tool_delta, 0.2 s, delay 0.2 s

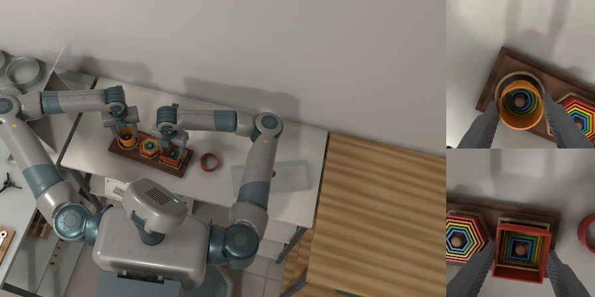R -138 1553 724, 0 100 0, 93 0 -36, 71. L -320 1553 794, 0 100 0, 98 0 21, 61. Base. Camera 1633, 3 90 43, 100 -4 0

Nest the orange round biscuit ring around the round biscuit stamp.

R500500531500500500496 L500500532500500500496 B500500500
